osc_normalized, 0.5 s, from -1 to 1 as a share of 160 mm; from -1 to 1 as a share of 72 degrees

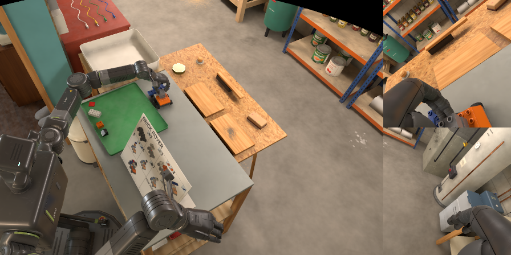R 604 -172 446, 0 0 -100, 100 0 0, 96, tips 15 -12 123, 21 106 124, 4 106 125, -13 107 122, -28 104 102. L 467 690 97, 0 -2 -100, -84 -54 1, 25, tips 15 -26 124, 20 -66 125, 6 -66 124, -10 -43 55, -22 -42 51. Base. Camera 531 -422 1298, 6 58 -81, 100 -3 6

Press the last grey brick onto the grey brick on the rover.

[0.000, 0.000, 0.000, 0.000, 0.000, 0.000, -1.00, 0.000, 0.000, 0.000, 0.000, 0.000, 0.000, 0.000, 0.000, 0.000, 0.000, 0.000, 0.000, 0.000, 0.000, 0.000, 0.003, 0.004, 0.033, 0.006, -0.001, 0.000, 0.78, 0.000, 0.000, 0.000, 0.000, 0.000, 0.000, 0.000, 0.000, 0.000, 0.000, 0.000, 0.000, 0.000, 0.000, 0.000, 0.000, 0.000, 0.000]
